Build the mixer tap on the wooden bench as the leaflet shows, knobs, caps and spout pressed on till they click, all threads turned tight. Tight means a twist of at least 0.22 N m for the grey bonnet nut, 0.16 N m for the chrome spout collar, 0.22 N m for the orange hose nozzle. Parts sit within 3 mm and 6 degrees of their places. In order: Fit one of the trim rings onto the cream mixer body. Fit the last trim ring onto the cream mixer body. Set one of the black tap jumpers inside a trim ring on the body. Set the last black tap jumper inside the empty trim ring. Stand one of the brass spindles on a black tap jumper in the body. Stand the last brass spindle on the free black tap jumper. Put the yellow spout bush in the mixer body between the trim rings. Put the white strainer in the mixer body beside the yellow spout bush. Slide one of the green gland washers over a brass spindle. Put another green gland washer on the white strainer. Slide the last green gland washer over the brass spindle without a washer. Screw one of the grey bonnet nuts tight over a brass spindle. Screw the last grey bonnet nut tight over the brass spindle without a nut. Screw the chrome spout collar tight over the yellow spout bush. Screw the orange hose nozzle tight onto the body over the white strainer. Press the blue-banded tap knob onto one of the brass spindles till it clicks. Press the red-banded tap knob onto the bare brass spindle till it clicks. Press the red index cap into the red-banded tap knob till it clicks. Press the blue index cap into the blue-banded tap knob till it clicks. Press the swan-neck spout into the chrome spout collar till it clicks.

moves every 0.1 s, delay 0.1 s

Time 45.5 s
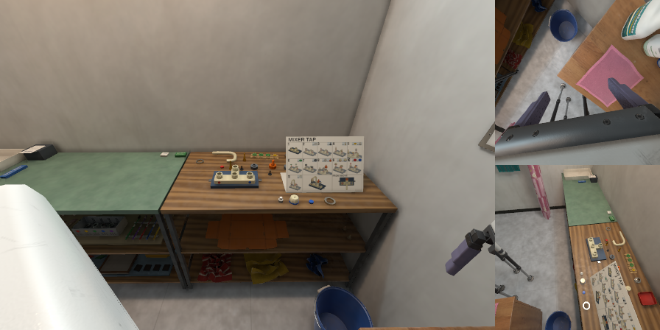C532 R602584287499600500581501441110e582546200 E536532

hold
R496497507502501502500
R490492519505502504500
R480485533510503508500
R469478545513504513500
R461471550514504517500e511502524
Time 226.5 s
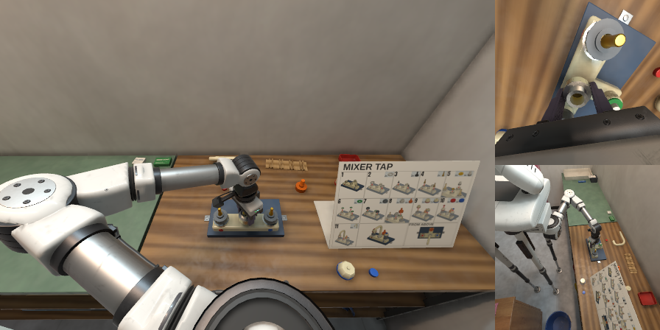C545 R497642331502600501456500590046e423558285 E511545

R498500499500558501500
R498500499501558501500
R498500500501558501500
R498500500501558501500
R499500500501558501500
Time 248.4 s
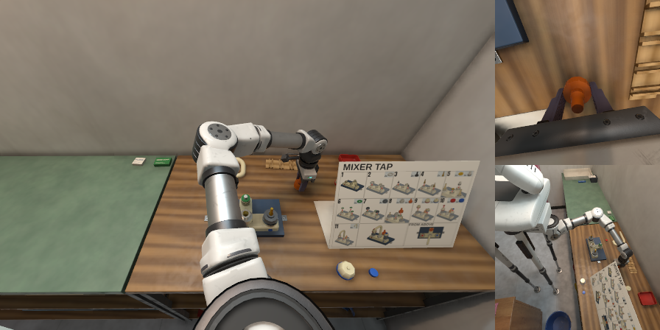C545 R551651375500600501494499600045e479565332 E511545

R456477481500489500500
R454479480500488500500
R454479480499487500500
R453480480499486500500
R453482479499486500500
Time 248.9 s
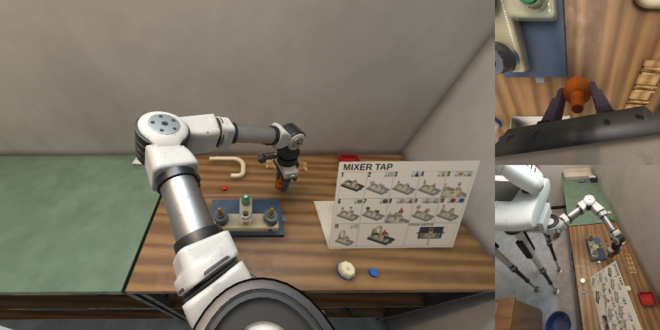C545 R525638363500600501470499595045e453551317 E511545

R453483479499487500500e459496466
R453485480499489500500e460501464
R453489481500490500500e464500462
R456492481500491501500e466508463
R468499486500494501500e475513474
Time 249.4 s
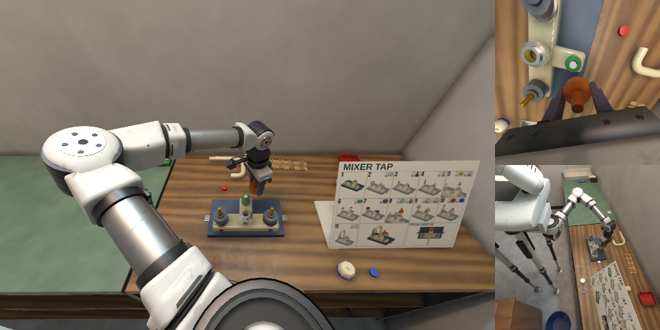C545 R501631352500600501451499587045e433550297 E511545

R481506492499496500500
R492506497
hold
hold
hold
R501505500
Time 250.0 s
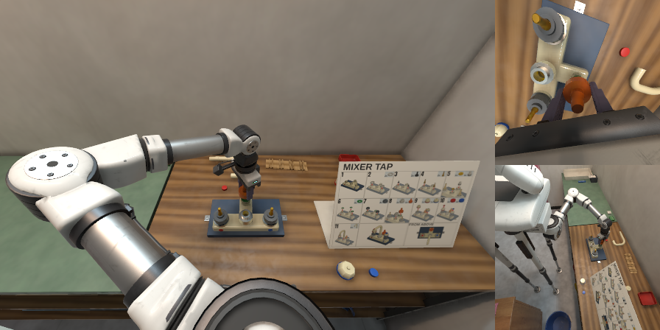C545 R496632350500600501448500586045e429553293 E511545

R502511501
R501514501
R500515501
R500514500
R501512500
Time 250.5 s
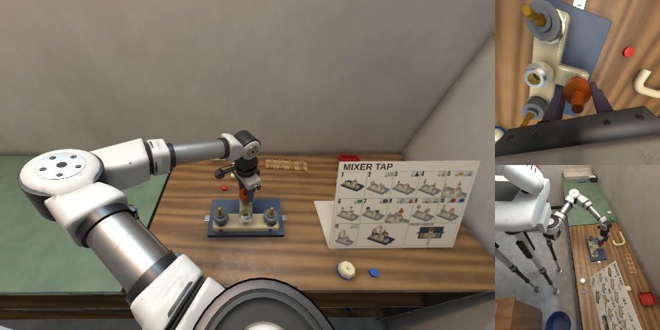C545 R496639350500600500448500586045e430556295 E511545

R500507500
hold
R500501500
hold
R500501500501504500500
R500501500500523500500
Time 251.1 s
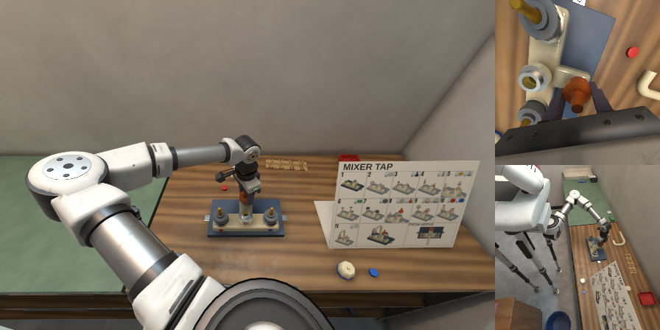C545 R496641350500600501449500586045e430557296 E511545

R500501500500543500500
R500501500500554500500
R499501500500556500500
R499501500500557500500
R499501500500557500500
